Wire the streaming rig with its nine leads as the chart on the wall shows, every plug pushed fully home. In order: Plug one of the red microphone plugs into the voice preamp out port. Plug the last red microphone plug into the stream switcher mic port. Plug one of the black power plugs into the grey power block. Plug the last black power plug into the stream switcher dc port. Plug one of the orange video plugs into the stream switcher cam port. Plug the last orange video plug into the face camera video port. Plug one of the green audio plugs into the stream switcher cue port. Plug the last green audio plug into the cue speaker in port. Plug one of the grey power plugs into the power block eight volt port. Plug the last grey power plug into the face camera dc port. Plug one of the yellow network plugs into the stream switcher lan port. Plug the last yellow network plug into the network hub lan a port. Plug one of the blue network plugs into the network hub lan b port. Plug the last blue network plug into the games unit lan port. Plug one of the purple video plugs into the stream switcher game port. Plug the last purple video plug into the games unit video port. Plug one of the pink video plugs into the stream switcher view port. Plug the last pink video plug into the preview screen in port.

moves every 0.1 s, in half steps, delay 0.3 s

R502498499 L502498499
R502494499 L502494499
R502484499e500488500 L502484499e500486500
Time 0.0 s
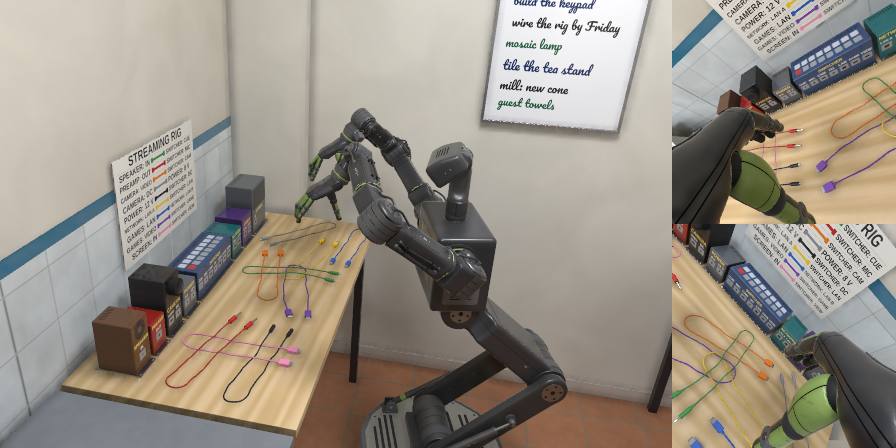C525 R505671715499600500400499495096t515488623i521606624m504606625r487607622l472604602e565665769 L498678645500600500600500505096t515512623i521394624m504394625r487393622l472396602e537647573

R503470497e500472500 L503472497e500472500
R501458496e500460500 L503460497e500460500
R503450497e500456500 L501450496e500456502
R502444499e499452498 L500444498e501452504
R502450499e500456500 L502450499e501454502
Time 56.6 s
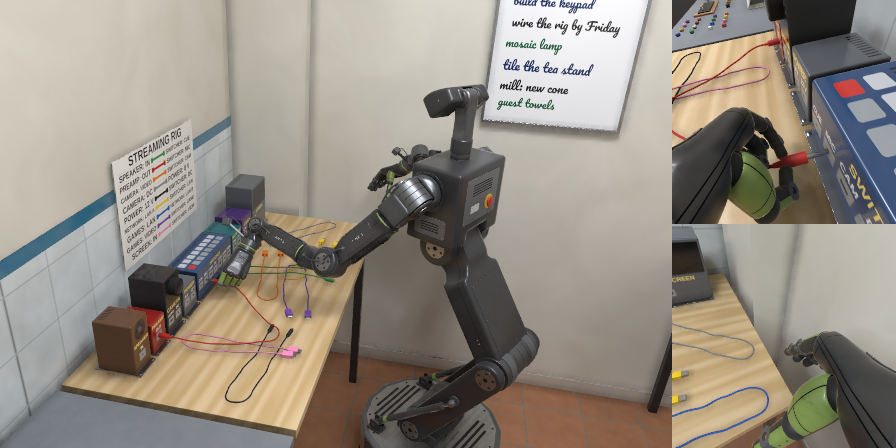C525 R554711789459588475448500586096t515488623i521606624m504606625r487607622l472604602e661691786 L420748660454588505512500599002t518466606i520443608m507455563r490457556l478458551e508713640

hold
hold
L492496500
L483496502
L481498504
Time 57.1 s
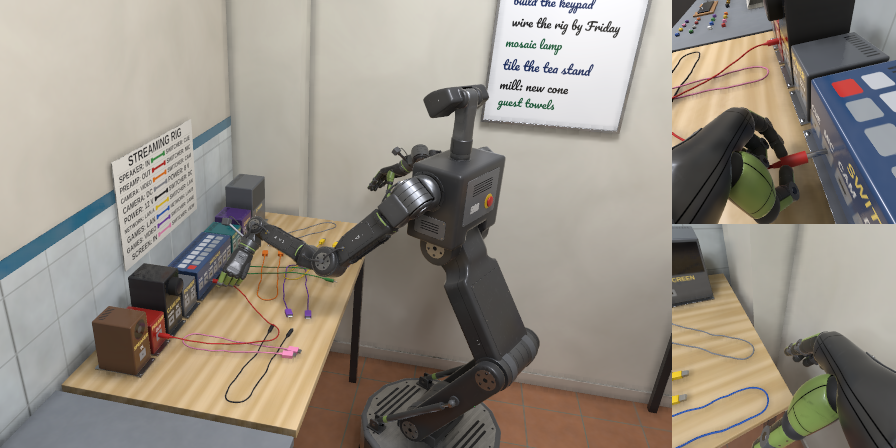C525 R554711789459588475448500586096t515488623i521606624m504606625r487607622l472604602e661691786 L419748661454588505512500599002t518466606i520443608m507455563r490457556l478458551e508713640

L479498503t502492497i501509495
L479498503t502490496i501511494
L485498503t502489495i501512493
L483498504t504487493i502514492
L481500504t505485492i503515491
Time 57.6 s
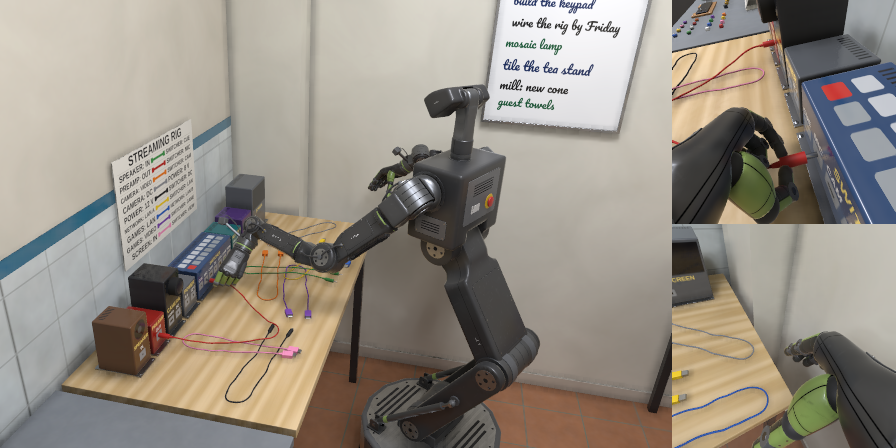C525 R554711789459588475448500586096t515488623i521606624m504606625r487607622l472604602e661691786 L416748661454588505511500599002t517466606i520443608m507455563r490457556l478458551e506710643

L481500504t505484491i502517489
L478498505t504484491
L476498505i503516490
L481500504
hold
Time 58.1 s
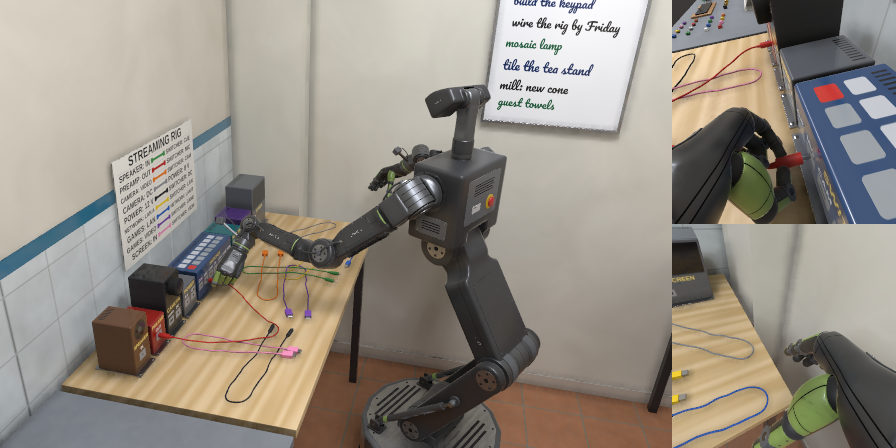C525 R555710789459588475448500586096t515488623i521606624m504606625r487607622l472604602e660691786 L415748662454589505511501599001t515465605i519443607m507455563r490457556l478458551e504708645

hold
L493498503501500504500
L496498501502502509500
L498500501503502513500
L500498500503500513500
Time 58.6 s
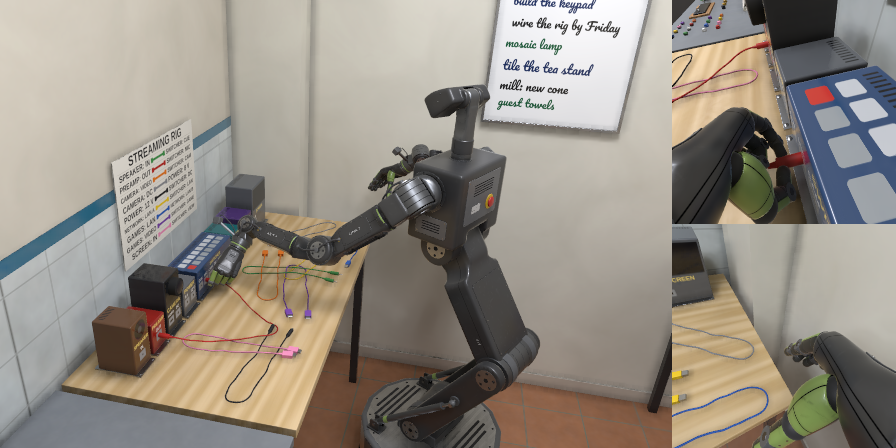C525 R555711789459588475448500586096t515488623i521606624m504606625r487607622l472604602e660691786 L412748662454588505511501599001t516465605i519443607m507455563r490457556l478458551e503706647

hold
Lt504483491i503518490
hold
hold
hold
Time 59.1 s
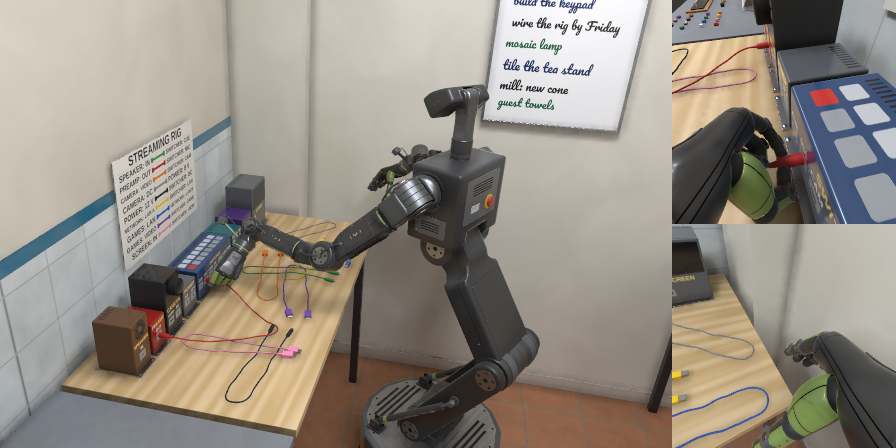C525 R554711789459588475448500586096t515488623i521606624m504606625r487607622l472604602e660691786 L412748662446584506511500599001t516465605i519443607m507455563r490457556l478458551e505710644

Lt503488494i502511493m500500503r500501502l501501501
Lt502498499i500500498m500501506r500502506l501502505
Lt502506501i499492500m499501510
Lt502508502i499491500r500501504
Lt502508502i499492500m500500505r500500502l500500502
Lt500503500i499497500r500500503
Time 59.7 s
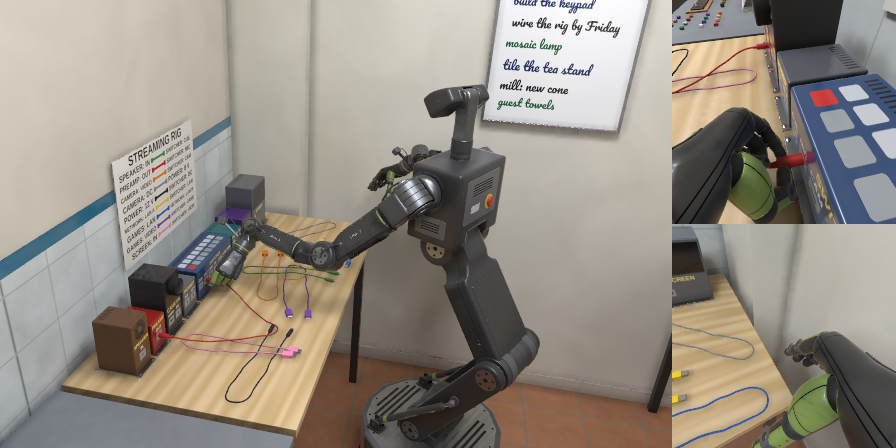C525 R554711789459588475448500586096t515488623i521606624m504606625r487607622l472604602e660691786 L412748662446584506511500599002t516465606i518441607m507456567r490459560l479459554e505710644

Lt500500499m500500503r500500503l500500502
L503498497i500501500r500500504
L505484497i500501500r500500504
L510466494500502500500r500500504l500501501
L521452482500510500500r500500501
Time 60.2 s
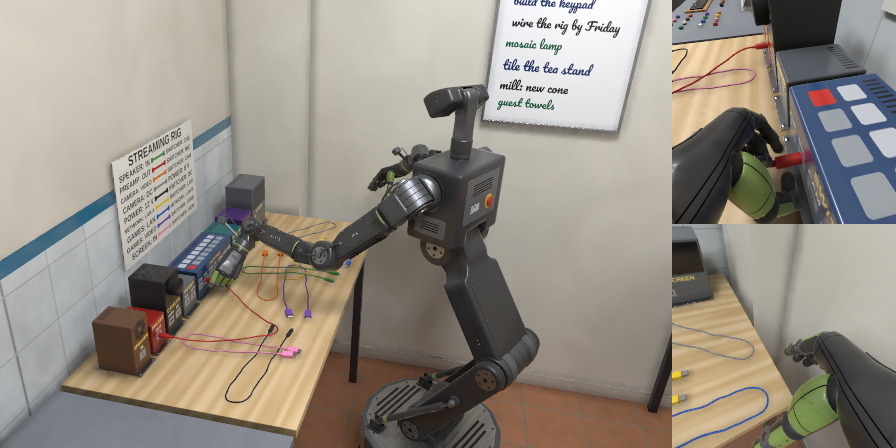C525 R554711789459588475448500586096t515488623i521606624m504606625r487607622l472604602e661691786 L412748663446584506511500599013t517473607i517433608m506457574r490460564l478460558e505710644

L533450471500520500500m500500499r500500499e517520428
L540460460500530500500r500500498l501500501
L543468457500536498500
L543474455499538498500
L543476455498538500500
